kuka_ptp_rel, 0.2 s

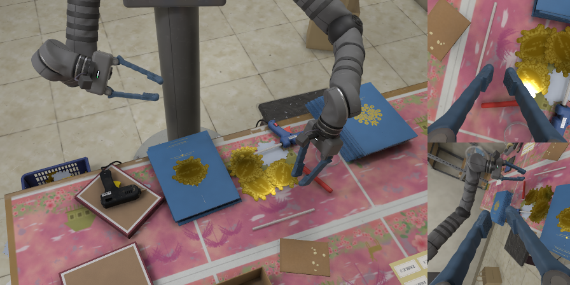R joints 23 10 0 117 -135 114 -23, 481 -45 324, 13 95 -27, 57 -30 -77, 26. L joints 44 47 -38 84 -142 99 -77, 613 335 107, 21 -27 -94, -91 -40 -9, 19. Camera 1278 51 1109, -62 4 -78, 5 100 1

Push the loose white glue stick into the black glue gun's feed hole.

R: PTP_REL {A1 2.31, A2 -1.05, A3 -3.39, A4 -2.48, A5 -4.41, A6 1.22, A7 6.65}
L: PTP_REL {A1 9.32, A2 -7.33, A3 -10.79, A4 -15.39, A5 -1.78, A6 1.60, A7 -6.27}
